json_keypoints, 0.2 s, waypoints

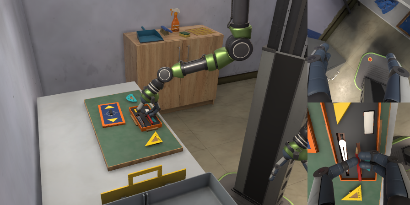R 323 -468 815, 1 -12 -99, -93 37 -5, 0, tips 0 -10 129, 12 8 130, -12 8 130. L 209 213 773, 40 27 -88, 24 -95 -19, 126, tips 0 75 145, 12 -74 147, -12 -74 147. Camera 1112 374 1555, -61 -62 -50, -71 70 0
{"right": {"points": [322.0, -453.8, 934.2, 332.5, -471.7, 815.5, 313.6, -464.1, 814.5], "thumb": [0.0, -9.7, 129.4], "index": [11.5, 7.9, 130.4], "middle": [-11.5, 7.6, 130.5]}, "left": {"points": [161.2, 180.6, 878.0, 226.2, 143.5, 759.1, 191.6, 282.8, 786.5], "thumb": [0.0, 75.2, 145.4], "index": [11.5, -74.1, 146.5], "middle": [-11.5, -74.1, 146.5]}}

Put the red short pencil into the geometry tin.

{"right": {"points": [321.5, -454.8, 923.8, 331.6, -471.1, 804.9, 313.2, -463.5, 804.0], "thumb": [0.0, -8.4, 129.0], "index": [11.5, 5.6, 129.2], "middle": [-11.5, 4.2, 128.1]}, "left": {"points": [161.1, 181.1, 878.2, 225.9, 143.3, 759.4, 192.1, 282.8, 786.4]}}
